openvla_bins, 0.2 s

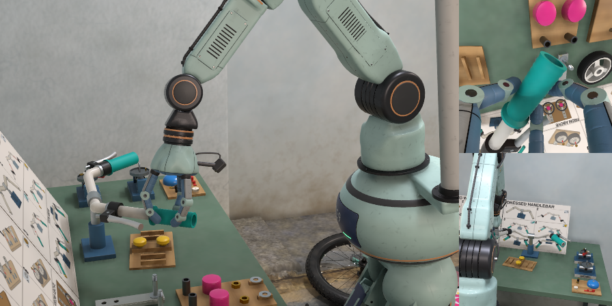R -120 130 1401, -11 99 6, -32 2 -95, 33, tips 0 -28 147, 18 13 145, -20 13 145. Base. Camera 733, -1 -94 -33

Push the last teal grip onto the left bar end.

126 128 129 128 128 128 32 128 128 128 128 128 128 128 128 128 128 128 128
